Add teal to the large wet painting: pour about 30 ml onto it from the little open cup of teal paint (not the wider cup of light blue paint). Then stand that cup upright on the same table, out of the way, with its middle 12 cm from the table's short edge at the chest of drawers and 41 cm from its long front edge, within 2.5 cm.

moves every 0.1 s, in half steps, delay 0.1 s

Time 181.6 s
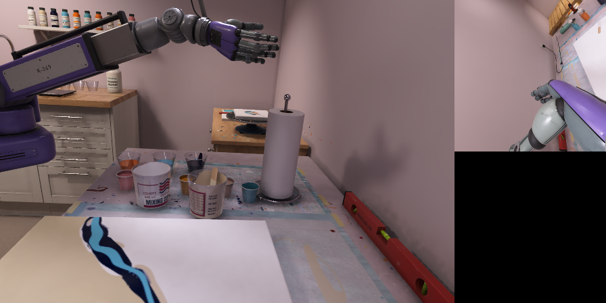C519 R521489430597493522523534409093t515490622i521603619m504605623r487605619l472601598e442494449

hold
R496508505498502506500t500504500i500497501m500496500r500496500l500498501
R492522512496504513500t500505500i500496501m500495500r500495500l500497502
R488542524495506523500m500495500
R483562534491510535500t500504500i500497501m500495500r500496500
R480580544488512544500t500503500i500499500r500497500l500497501
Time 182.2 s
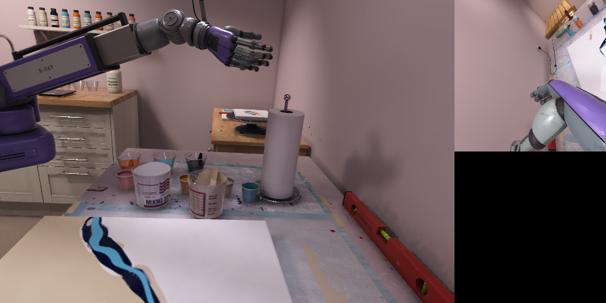C519 R519498434598510517513533407089t515496622i521599620m504600623r488600620l472599600e442496455

R478592550486514550500
R479600552487516553500i500499500
R479604554487516553500t500501500i500500501l500502499
R480610555487514553500i500498501
R482614555487514553500l500500501
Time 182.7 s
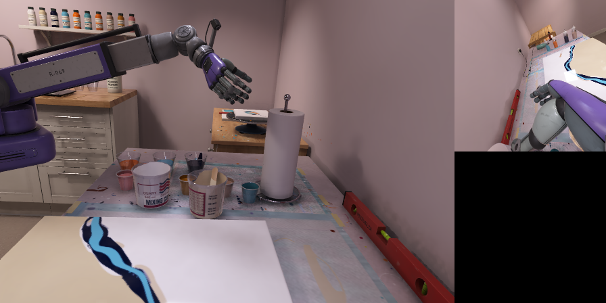C519 R512526447585553500487521403085t515498622i521598621m504597623r488598620l472598600e447503473

R487618553488514551500
R491620549487512546500
R497616543489510541500
R502606534493510536500
R508586521497506524500
